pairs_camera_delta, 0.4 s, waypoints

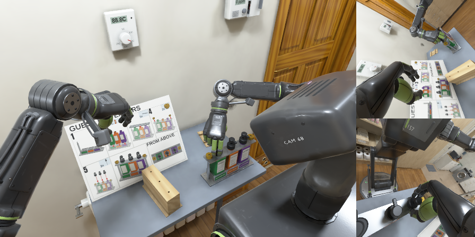R 150 114 822, 4 82 57, -31 55 -77, 28, tips 13 25 124, 23 70 126, 6 67 125, -10 43 56, -22 42 51. L -169 21 599, -18 53 83, -67 55 -49, 31, tips 15 -24 124, 24 -70 125, 6 -70 125, -10 -40 66, -21 -39 60. Base. Camera 1625, -4 -82 -58

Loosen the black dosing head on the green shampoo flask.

R: position x=+3 y=-6 z=-4 rotation rx=+1.7 ry=+34.3 rz=+24.1 grip=+16 thumb thumb_x=+2 thumb_y=-7 thumb_z=+0 index index_x=+0 index_y=+6 index_z=+0 middle middle_x=+1 middle_y=+10 middle_z=+0 ring ring_x=+0 ring_y=-2 ring_z=+5 little little_x=+1 little_y=-3 little_z=+6 | L: position x=+2 y=-1 z=+0 rotation rx=+0.0 ry=+0.0 rz=+0.1 grip=+1 thumb thumb_x=+0 thumb_y=+0 thumb_z=+0 index index_x=-1 index_y=+0 index_z=+0 middle middle_x=+0 middle_y=+0 middle_z=+0 ring ring_x=+0 ring_y=+0 ring_z=+0 little little_x=+0 little_y=-1 little_z=-1 | base forward=+0 left=+0 turn_left=+0.0
